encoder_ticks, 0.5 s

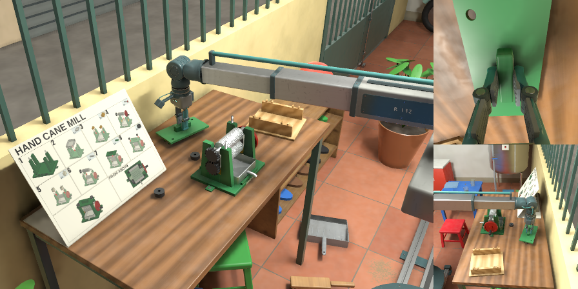R joints -6 87 225 227 0 -87 -69, 956 92 48, 0 0 -100, 97 -26 0, 18. Torso joints 637. Camera 77 1194 883, 46 -70 -55, -84 -55 0
1982,3035,225,227,2047,1062,1263,18,637

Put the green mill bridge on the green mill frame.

1965,3093,201,203,2047,1004,1246,8,637
